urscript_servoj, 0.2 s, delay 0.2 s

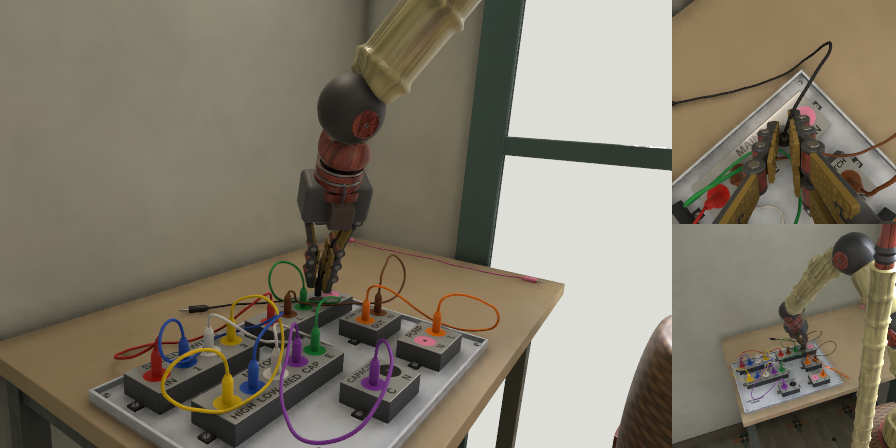R joints -31 24 12 107 -45 33 -79, 598 216 73, 37 -24 -90, -53 -85 1, 10. Torso joints 140. Camera 107 736 316, 65 -73 -22, -74 -67 6
servoj([-0.5416, 0.4215, 0.2145, 1.8599, -0.7917, 0.5796, -1.3834])
rq_move(236)
set_torso([0.140])

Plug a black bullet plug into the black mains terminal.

servoj([-0.5263, 0.4498, 0.2027, 1.8436, -0.7271, 0.5788, -1.4577])
rq_move(255)
